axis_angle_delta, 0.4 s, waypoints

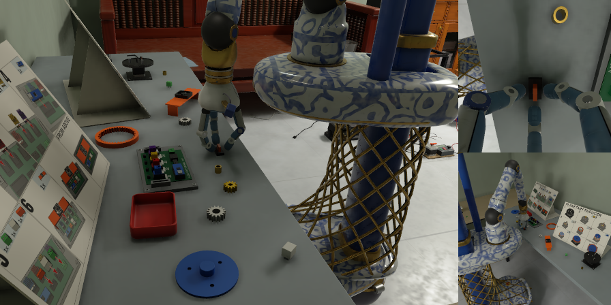R 315 261 22, -1 -1 -100, 97 -23 0, 26, tips 0 -22 147, 18 10 147, -18 10 147. Base. Camera 290 1082 427, 0 -89 -46, -100 -1 3

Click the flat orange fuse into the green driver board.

position: 0.0 0.0 0.0; gripper: 0.9; thumb: 0.0 1.0 0.0; index: -0.8 -0.4 0.0; middle: 0.8 -0.5 0.0
base: 0.0 0.0 0.0
